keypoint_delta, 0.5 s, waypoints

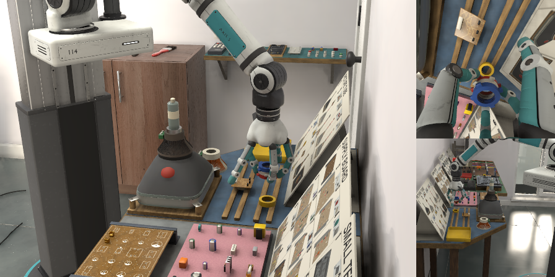R 136 611 1305, 0 100 0, 73 1 -68, 46, tips 0 -31 145, 90 -29 145, 18 25 146, -19 26 146, -100 -32 140. Base. Camera 710, -1 37 93, 100 2 0

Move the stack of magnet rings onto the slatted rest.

R500515500512500492490499510t500508497i499500500m494493497r506494497l500500500 B500500500
